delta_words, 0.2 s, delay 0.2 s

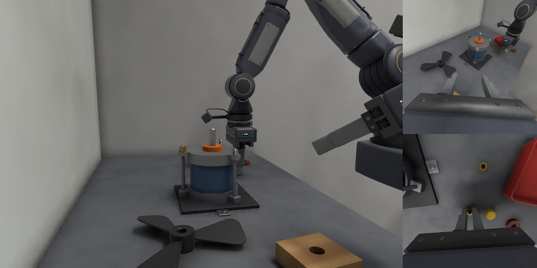R 99 220 778, 0 100 0, -14 0 99, 11. L 187 78 420, -64 53 55, 65 0 76, 56. Base. Camera 235, 0 15 99, 100 1 0

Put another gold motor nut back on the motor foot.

R up 56 ccw 21 close 11 L right 0 B500500500
